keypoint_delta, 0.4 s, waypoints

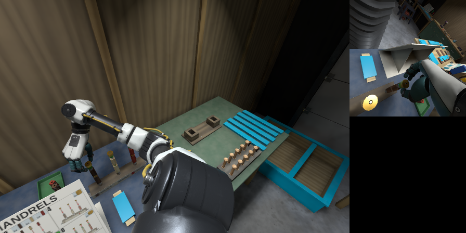R -352 553 362, -1 100 -1, -21 -1 -98, 29, tips 15 25 124, 24 69 125, 7 69 126, -10 40 66, -22 39 60. Base. Head -79 40. Camera 1559, 0 64 77, 100 0 0

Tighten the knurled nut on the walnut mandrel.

R500500500501500497503501506t501500500i499500500m500501500r500501499l500500500 B500500500 E501500
